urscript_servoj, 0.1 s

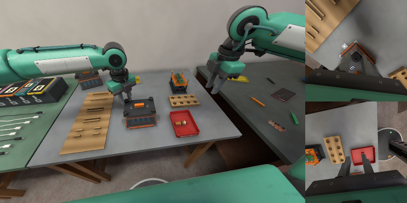R joints 130 63 -104 122 -63 100 -31, 429 -298 204, 0 0 -100, -100 0 0, 31. L joints 107 29 -94 110 104 -89 117, 502 63 116, 1 0 -100, 60 -80 0, 29. Torso joints 522. Base. Head -8 45. Camera 135 -13 456, 70 -10 -71, -14 -99 0
servoj([2.2696, 1.1072, -1.8106, 2.1368, -1.1036, 1.7382, -0.5443]) # right
rq_move(183) # right
servoj([1.8652, 0.5014, -1.6350, 1.9172, 1.8231, -1.5581, 2.0501]) # left
rq_move(188) # left
set_torso([0.522])
set_base([0.000, 0.000, 0.0000])
set_head([-0.1442, 0.7793])

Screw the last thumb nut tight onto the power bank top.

servoj([2.2688, 1.1077, -1.8111, 2.1378, -1.1045, 1.7371, -0.5441]) # right
servoj([1.9005, 0.4970, -1.6794, 1.9141, 1.8480, -1.5252, 2.5480]) # left
set_base([0.000, 0.000, 0.0003])
set_head([-0.1415, 0.7792])
